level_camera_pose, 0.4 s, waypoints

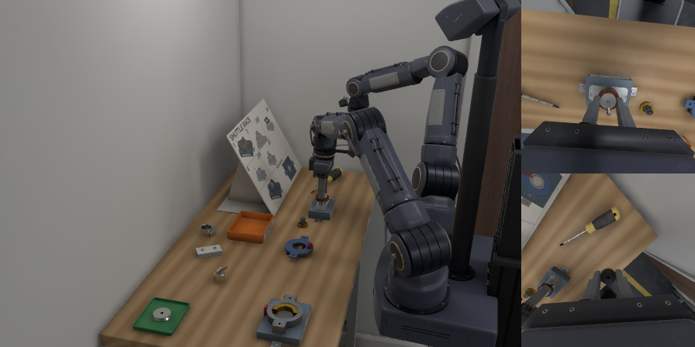R 322 738 1892, 0 100 0, 84 0 54, 26. L 195 815 1715, -1 100 0, -27 -1 -96, 29. Base. Camera 1737, 0 40 92, 100 0 0
R580685723500600500584500554026 L549704679499600500473499404029 B500500500

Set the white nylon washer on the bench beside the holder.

R580685723500600500584500554017 L549693678500600500473500404019
